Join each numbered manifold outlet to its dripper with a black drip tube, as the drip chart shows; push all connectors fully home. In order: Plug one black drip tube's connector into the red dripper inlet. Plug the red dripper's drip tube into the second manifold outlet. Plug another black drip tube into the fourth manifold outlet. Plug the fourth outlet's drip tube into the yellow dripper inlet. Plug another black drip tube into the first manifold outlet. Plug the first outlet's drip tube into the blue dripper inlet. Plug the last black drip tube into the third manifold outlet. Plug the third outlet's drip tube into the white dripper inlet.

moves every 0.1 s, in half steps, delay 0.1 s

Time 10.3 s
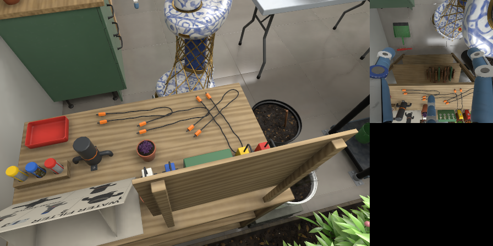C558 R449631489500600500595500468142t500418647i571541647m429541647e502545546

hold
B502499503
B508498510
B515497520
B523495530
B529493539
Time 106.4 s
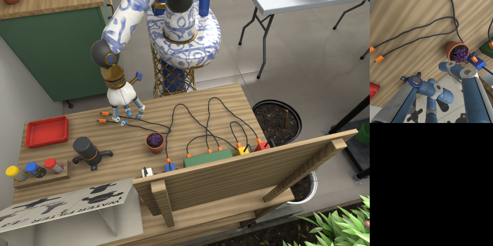C558 R451667360507598484539482410037t500529602i522512647m478513647e495565423

R470500524492556500500e510490514
R467502523492556500500e512492511
R469504522492558500500
R470508520492558502500
R472510519492556502500
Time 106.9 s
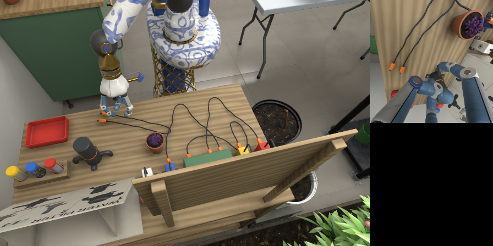C558 R442667366497597474487474404037t500529602i522512647m478513647e498563425

R472514517493558504500
R474516516493558504500
R474520516495558506500
R473522515495556506500e539530469
R476526511496558508500
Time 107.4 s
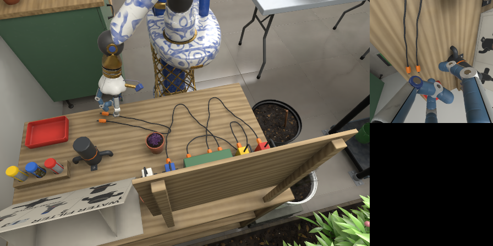C558 R434671371480594474441467426036t500529602i522512647m478513647e503565423

R476528511496556508500
R476530510497558509500
R474532510497558509500
R478532509497554509500
R476534510499552509500
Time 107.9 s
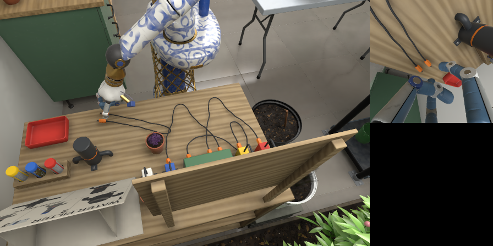C558 R427678374462591486415460467036t500529602i522512647m478513647e514579412

R477536507500546508500
R481538506500540506500e518582465
R487536504499528504500
R492534502499518504500
R495522504
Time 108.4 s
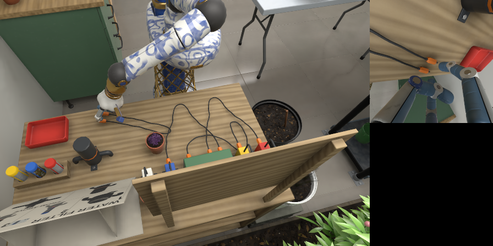C558 R421688376454589501411454502037t500529602i522512647m478513647e520600403

R500508500500502500500
hold
R500498500
R500502500
R501516497500498500500
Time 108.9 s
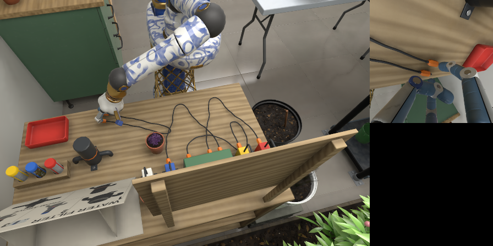C558 R421690376453588503412453506037t500529602i522512647m478513647e519603401

R502528493500496500500
R500532494
R499530498500498500500
R499524504
R500516506
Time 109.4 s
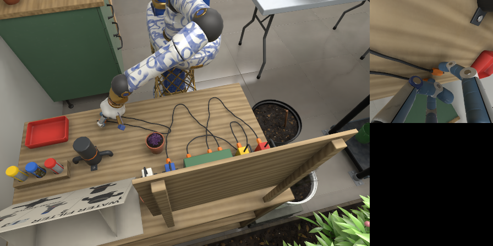C558 R421698375453588502412453504036t500529602i522512647m478513647e518606400

R502508506
R501502502
hold
hold
hold
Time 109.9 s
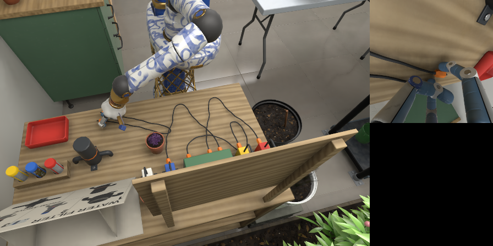C558 R421700376453588502412453504036t500529602i522512647m478513647e518606400

hold
Ri492495500m508495500
Ri486492494m514492495
Ri485491492m515491492
Ri485491491m515491491
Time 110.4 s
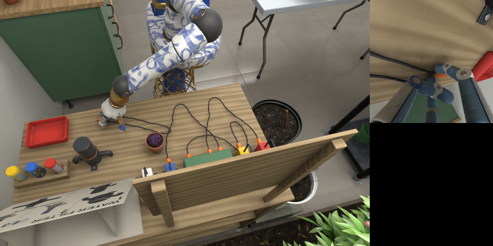C558 R421699376453588502412453504022t500529602i512507644m488507644e518606400

Ri486492490m514492490
Ri485494489m514494489
Ri485496490m515496490
Ri486499492m514498491
Rm514499492
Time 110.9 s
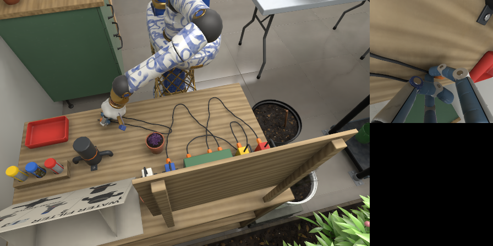C558 R421700376453588502412453504013t500529602i507499639m492499640e518606400

Rt500499498
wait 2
R500498500499500490500
R500498500497500478500
R496500501497500471500
R496498499499500469500
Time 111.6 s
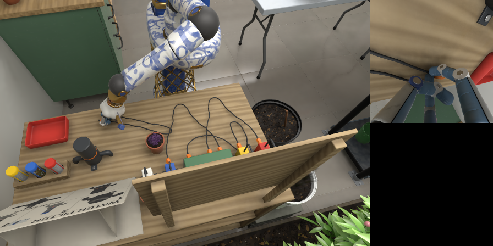C558 R421700376460592502408460504012t500528600i507500639m492500640e513603400

R497498499498500467500
R497498499498500465500e434486502
R497498499498500467500
R496496499497500470500
R496480501497500478500
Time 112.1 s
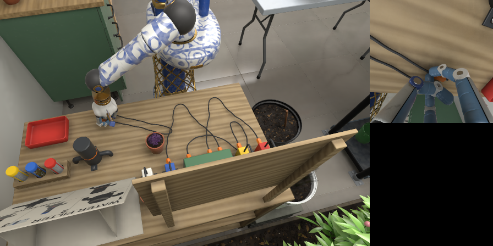C558 R421700376488599501401488504012t500528601i507500639m492500640e496599399

R503460501499496490500
R529446499498484501500
R558440499500470506500
R584444499500456506500e581440533
R601452500501446504500e582440542
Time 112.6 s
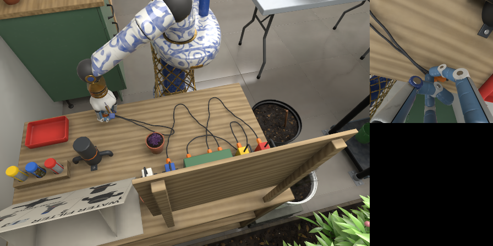C558 R427689376496600499400496493012t500528600i507500639m493500640e497589404

R609456500501442502500e577440552
R607456500501442502500e568440558
R607458500501440502500e561444561
R608462496500440500500e553450563
R603472489500442500500
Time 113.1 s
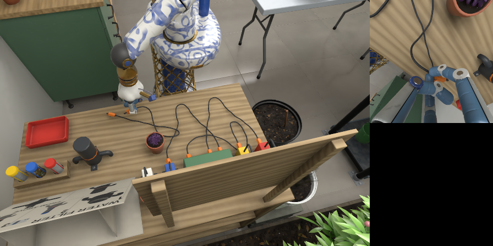C558 R455677376494600495418492443012t500528601i507500640m492500640e516572419

R599480482500442500500
R592496472500444500500
R589508462500444500500
R586520454500446500500
R583526451498446501500
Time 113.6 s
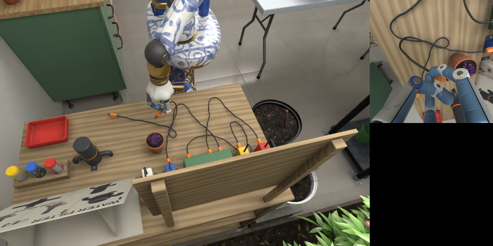C558 R481673370496600492458491410012t500528600i507500640m493500640e524566429

R580528448497448499500e517524482
R580528448497448499500
R580532446497450499500
R571534447497454497500
R551538449497468497500
